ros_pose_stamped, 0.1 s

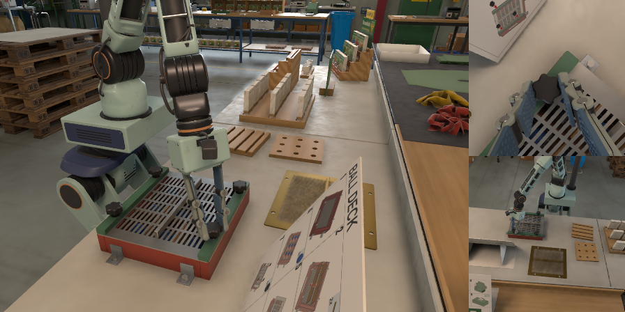R 430 -312 94, 20 -15 -97, -58 -82 1, 31. Base. Camera 629 -768 500, -28 84 -46, 95 32 0
pose: {position: {x: 0.4297, y: -0.3119, z: 0.0937}, orientation: {x: 0.945, y: -0.301, z: 0.117, w: 0.040}}
gripper: {position: 0.0309}
base: {forward: 0.0000, left: 0.0000, turn_left: 0.000}

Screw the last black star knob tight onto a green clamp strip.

pose: {position: {x: 0.4289, y: -0.3108, z: 0.0927}, orientation: {x: 0.885, y: -0.450, z: 0.108, w: 0.054}}
gripper: {position: 0.0001}
